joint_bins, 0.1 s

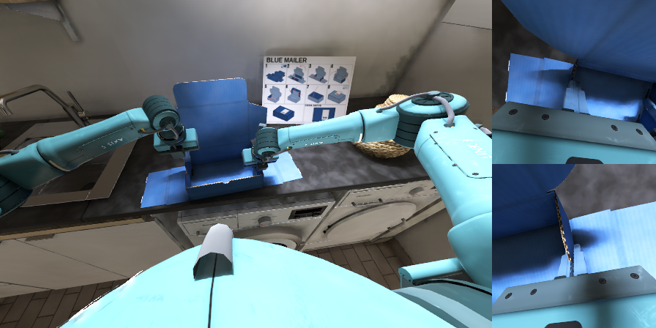R joints 88 31 -110 102 -125 61 -100, 524 -104 19, 45 5 -89, 8 -100 -1, 3. L joints 75 34 -77 99 -117 89 -114, 524 133 88, 29 1 -96, 7 -100 1, 0. Torso joints 481. Base. Head -8 47. Camera 107 -11 478, 68 -9 -73, -14 -99 0

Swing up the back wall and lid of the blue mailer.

128 128 128 128 128 128 128 1 128 128 128 128 128 128 128 0 128 128 128 128 128 128
